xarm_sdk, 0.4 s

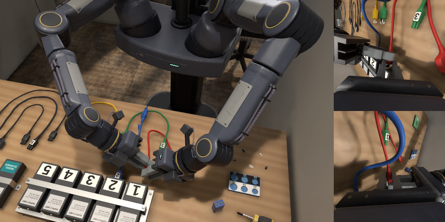R 572 153 52, -12 72 -68, -30 63 71, 15. L 595 168 56, 23 -67 -71, -27 66 -71, 17. Camera 865 347 739, -57 -26 -78, -42 91 0
right.set_servo_cartesian([571.8, 152.7, 52.3, 133.7, 8.3, -162.8])
right.set_gripper_position(115)
left.set_servo_cartesian([594.6, 168.5, 55.5, -135.1, -1.6, -159.6])
left.set_gripper_position(133)

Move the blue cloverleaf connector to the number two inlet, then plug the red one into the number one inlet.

right.set_servo_cartesian([571.8, 152.6, 52.3, 133.7, 8.4, -162.8])
right.set_gripper_position(2)
left.set_servo_cartesian([593.1, 171.5, 58.4, -135.1, -1.5, -159.6])
left.set_gripper_position(239)
